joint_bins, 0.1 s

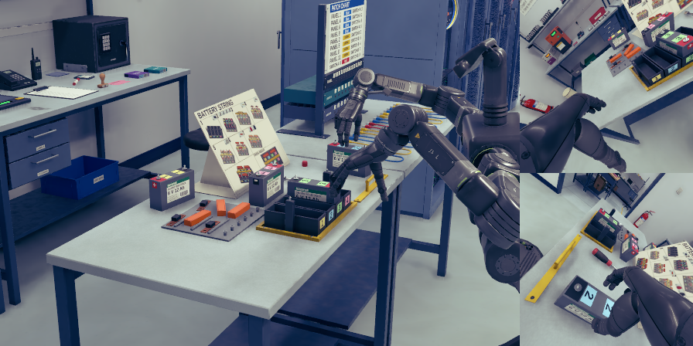R joints 110 78 -90 86 123 -82 -56, 449 -417 117, 1 0 -100, 41 91 0, 63, tips 15 8 124, 23 86 125, 6 86 125, -10 41 66, -22 39 59. L joints 115 89 -71 122 96 -88 25, 367 369 205, 0 0 -100, -99 17 0, 96, tips 15 12 123, 21 -106 124, 4 -106 125, -13 -107 122, -28 -104 102. Torso joints 227. Base. Camera 286 2010 792, 18 -93 -31, -98 -20 0

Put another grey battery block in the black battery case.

126 129 127 129 128 130 127 169 128 128 128 128 128 128 128 128 128 128 128 128 128 128 128 128 128 128 128 128 128 128 255 128 128 128 128 128 128 128 128 128 128 128 128 128 128 128 128 128 128 128
